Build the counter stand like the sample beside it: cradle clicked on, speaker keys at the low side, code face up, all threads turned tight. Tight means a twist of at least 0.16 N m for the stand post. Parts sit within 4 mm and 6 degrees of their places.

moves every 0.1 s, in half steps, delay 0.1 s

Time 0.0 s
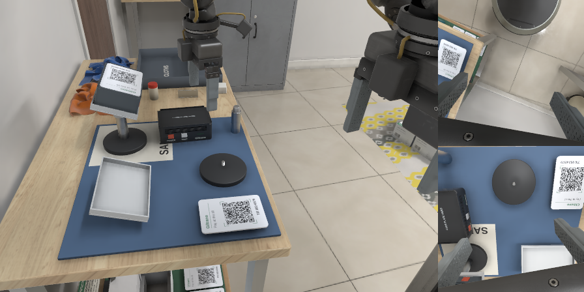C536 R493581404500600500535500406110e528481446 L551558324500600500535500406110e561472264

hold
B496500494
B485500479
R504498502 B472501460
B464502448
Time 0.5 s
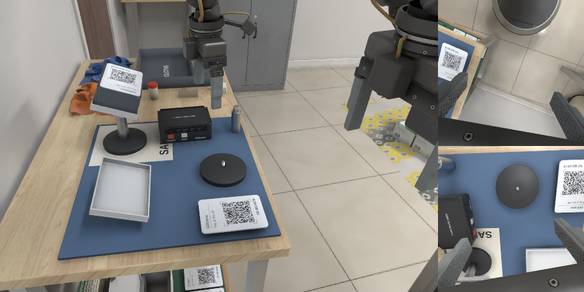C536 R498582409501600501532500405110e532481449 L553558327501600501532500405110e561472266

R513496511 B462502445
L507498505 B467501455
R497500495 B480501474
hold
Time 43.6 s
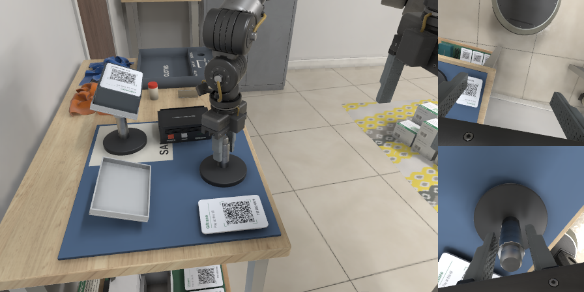C536 R506620404500600500554500584038e534521448 L567558343500600500518500402110e567471282

R500498500500388500500e500498500
R500498500500388500500
R500500500500390500500
R500500500500388500500e500498500
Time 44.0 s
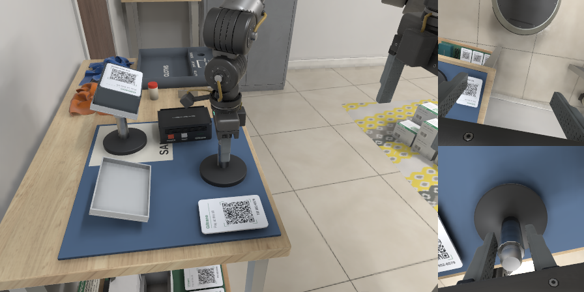C536 R506620404500600500478500598038e534519448 L567558343500600500518500402110e567471282

R500500500500388500500
R500500500500388500494
R502498499500388500500e501500502
R502498499499398498500
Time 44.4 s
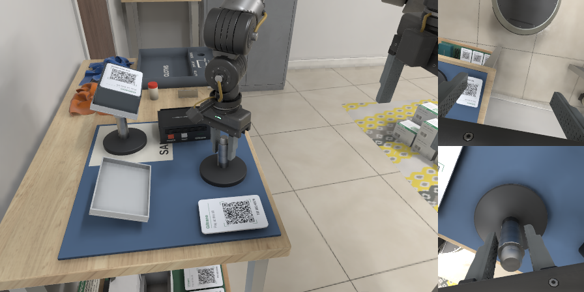C536 R506620404500600501416499554032e534518447 L567558343500600500518500402110e567471282

R500500500499416498500
R498498501500442500500
R500500500
R502500499500492500500
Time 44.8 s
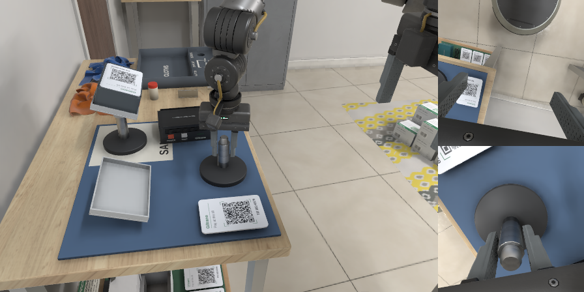C536 R506620404500600500400500504032e534518447 L567558343500600500518500402110e567471282

hold
R500500500500500500493
hold
hold
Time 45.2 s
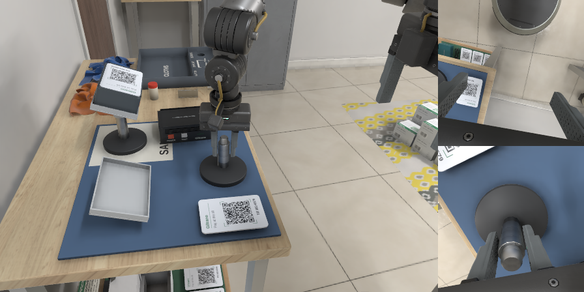C536 R506620404500600500400500502029e534518447 L567558343500600500518500402110e567471282

R502500499500502500493
hold
R500500500500500500500
R500502500500506500500
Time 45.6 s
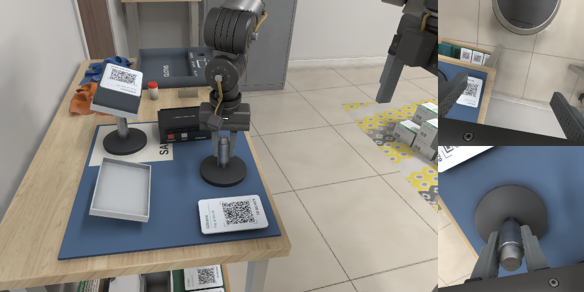C536 R506620404500600500400500503027e534518447 L567558343500600500518500402110e567471282

R500506500500518500500
R500508500500534500500
R500508500500548500500
R500508500500568500500
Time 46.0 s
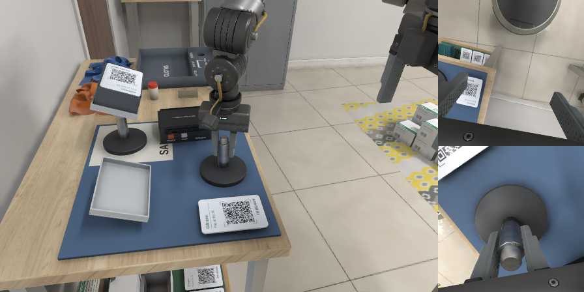C536 R506620404500600500402500519027e534519447 L568558343500600500518500402110e567471282

R502508499500590500500
R502508499500604500500
R502508499500608500500
R502508499500610500500
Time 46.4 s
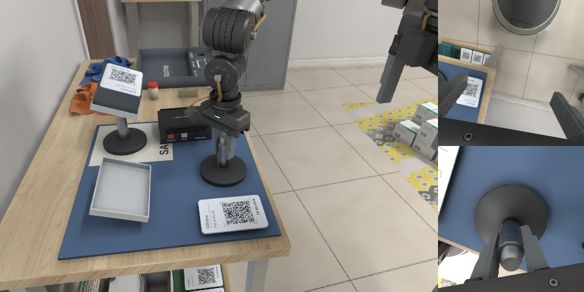C536 R506620404500600500432500573027e534522449 L567558343500600500518500402110e567471282

R502508499500610500500
R502508499500610500500e501514506
R502508499500608500500
R502508499500608500500
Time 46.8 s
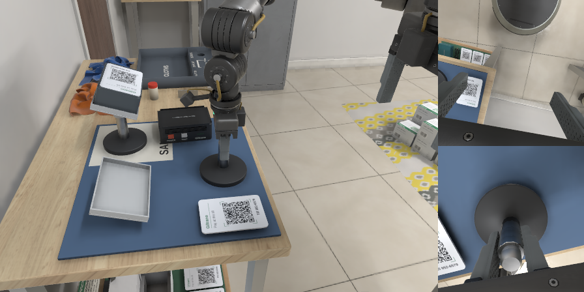C536 R506620404500600500502500600027e535525450 L567558343500600500518500402110e566471282

R502508499500608500500
R502508499500602500500
R502508499500586500500
R502508499500578500500e500508500 Le502500499
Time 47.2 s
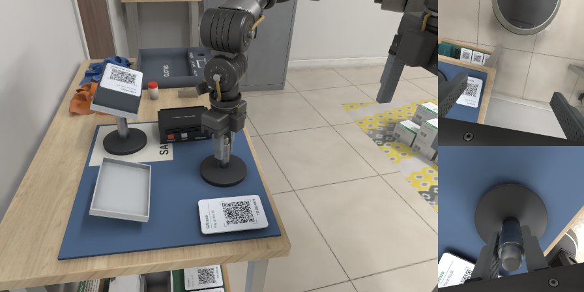C536 R506620404500600500567500574027e535528451 L567558343500600500518500402110e566471282

R502508499500572500500e500504500
R500508500500572500504e498494497 Le497506499
R500508500500572500500e498494497
R501508502500558500500
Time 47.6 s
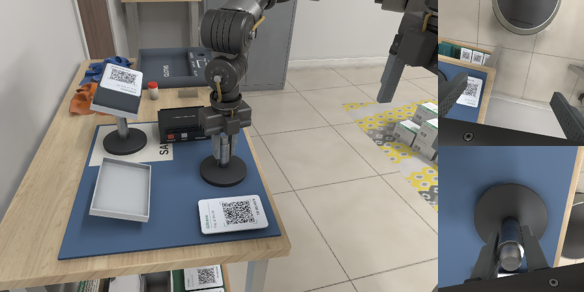C536 R506621403500600500594500534028e535528451 L568558343500600500518500402110e566471282

R501506502500534500500
R501506502
hold
hold
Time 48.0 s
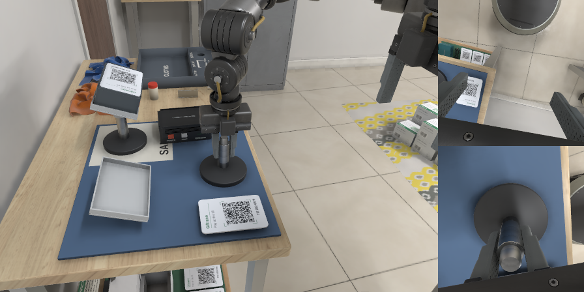C536 R506621403500600500599500515027e535528451 L567558343500600500518500402110e566472282

hold
hold
R501506502500502500523
hold
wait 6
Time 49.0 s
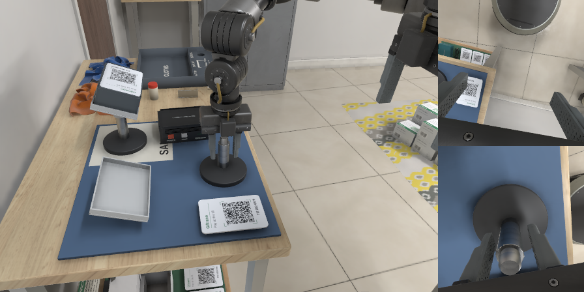C536 R506622404500600500599500514050e535528451 L567558343500600500518500402110e566472282

R500488500
R500470500
R499450498e504452502
R501432497e505432497
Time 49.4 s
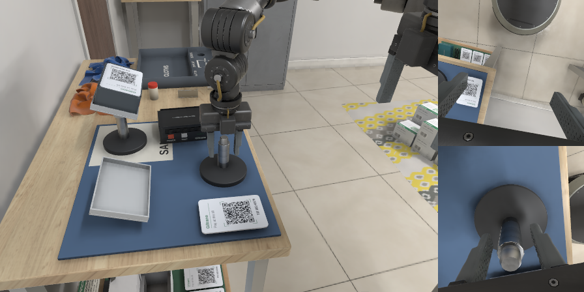C536 R506619404500600500599500514050e535527451 L567558343500600500518500402110e566472282

R498430497e506430494
R493440492500500500500e504446491
R474456483499500503500
R450468468499500507500
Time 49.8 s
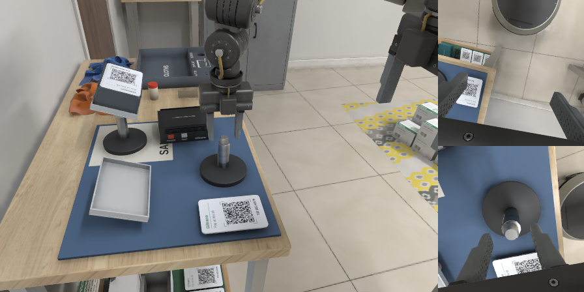C536 R505606403499600500599501514050e536514450 L567558343500600500518500402110e566472282

R427480452500500512509
R411486440497500515500
R403494433497500520514
R397500432497500523500e471506424
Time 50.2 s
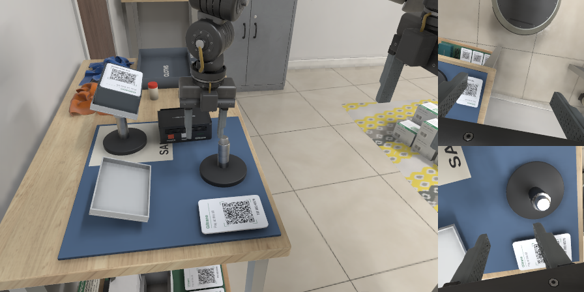C536 R492601394492600499599508513059e532512441 L567558343500600500518500402110e566472282

R397506432498500524503e473512423
R398510434498500524500e477520426
R403516438498500524500e479526427
R409524445497500523500e483528429
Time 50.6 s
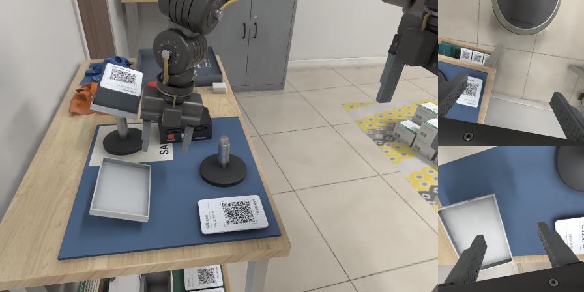C536 R472602381477597497596523513068e526514425 L567558343500600500518500402110e566472282

R431528459498500517500e488534447
R457530476499500510500e492534465
R479524491e495522480
R490514499
